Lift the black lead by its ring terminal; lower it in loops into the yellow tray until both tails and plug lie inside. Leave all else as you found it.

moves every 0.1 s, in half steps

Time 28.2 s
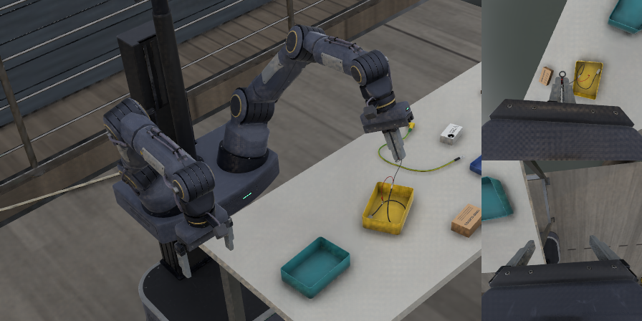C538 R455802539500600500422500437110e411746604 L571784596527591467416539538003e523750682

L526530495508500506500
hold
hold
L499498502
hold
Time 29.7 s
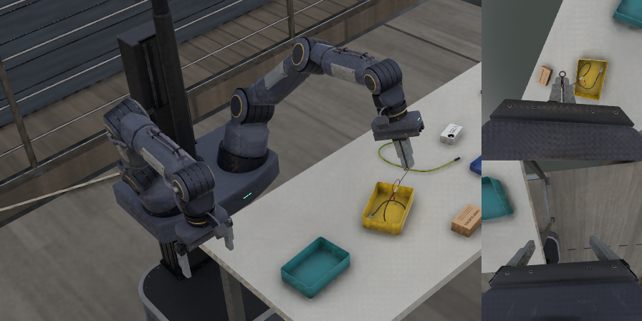C538 R455802539500600500422500437110e411746604 L576789594523593472415534540003e525755677

hold
L506514505502500501500
L514534508504500505500
L522552511507500508500
L520556513510500507500
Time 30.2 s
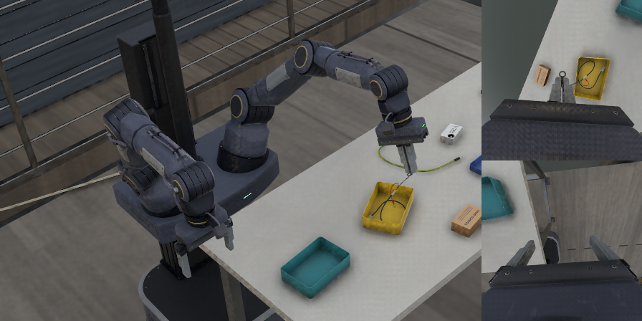C538 R455802539500600500422500437110e411746604 L578794595521594474414531541003e527757676

L514560515510500507500
L505560516511500508500
L493558522513500510500
L479556524514500511500
L461552531512500511500
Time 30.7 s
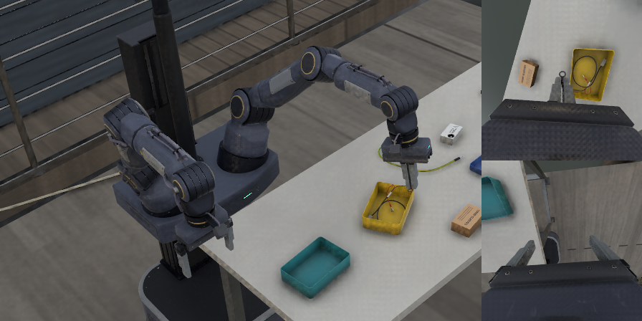C538 R455802539500600500422500437110e411746604 L579812600513598485412518544003e531761676

L449554537512500511500
L445554536512500511500
L448554526513500510500
L460560510511500508500
L475560494508500506500
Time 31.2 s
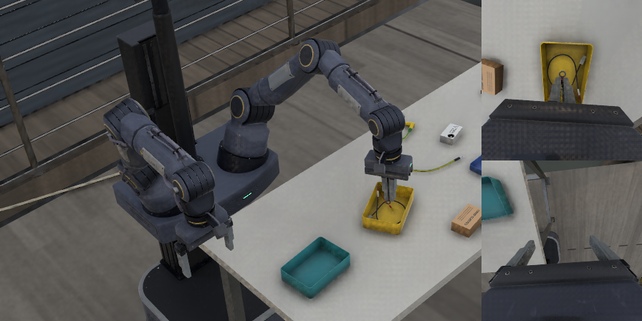C538 R455802539500600500422500437110e411746604 L568825607505600495411507545003e530758679

L487558488507500508500
L494548485505500506500
L499526492505500504500
L498508499
hold
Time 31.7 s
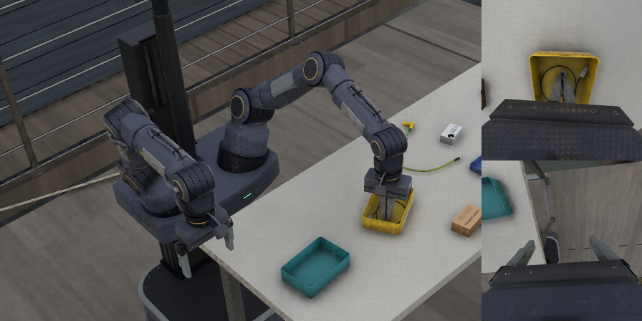C538 R455802539500600500422500437110e411746604 L565837604500600500411499545003e532764673

L499498502
hold
hold
hold
hold
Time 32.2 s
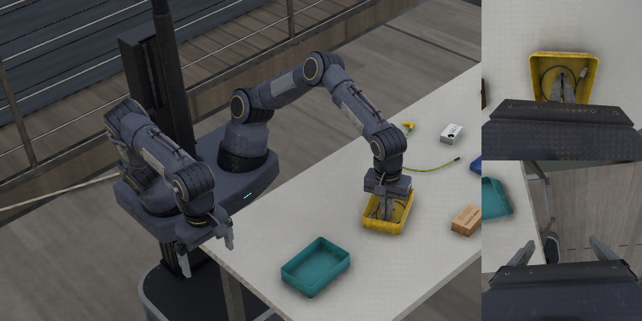C538 R455802539500600500422500437110e411746604 L565837604500600500411500545003e532764673

hold
hold
hold
hold
hold
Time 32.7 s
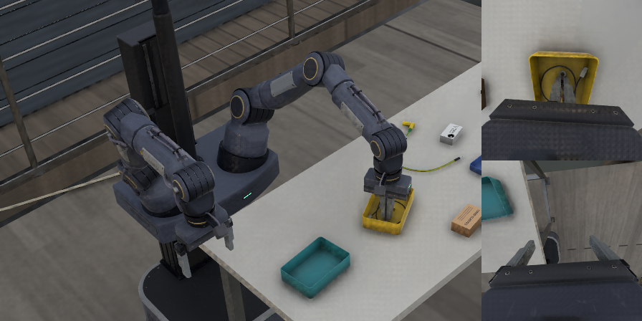C538 R455802539500600500422500437110e411746604 L565837604500600500411500545003e532764673

hold
hold
hold
hold
hold
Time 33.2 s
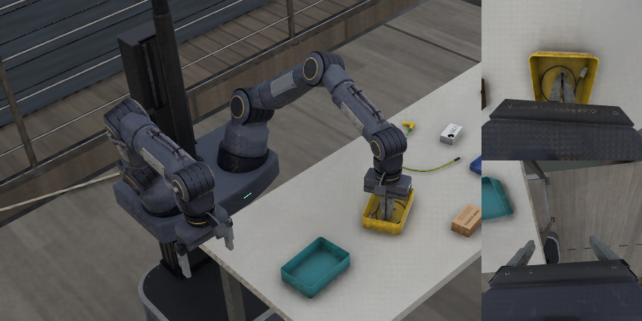C538 R455802539500600500422500437110e411746604 L565837604500600500411500545003e532764673

hold
hold
hold
hold
hold
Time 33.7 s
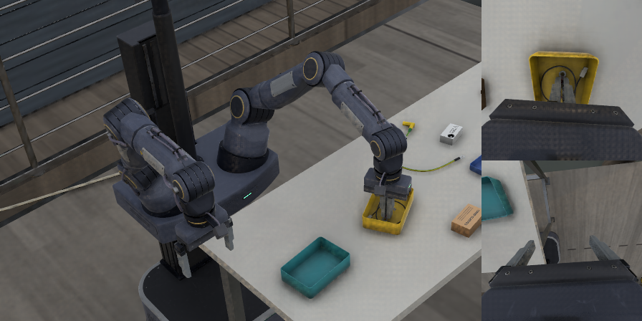C538 R455802539500600500422500437110e411746604 L565837604500600500411500545003e532764673

hold
hold
hold
hold
L521496506
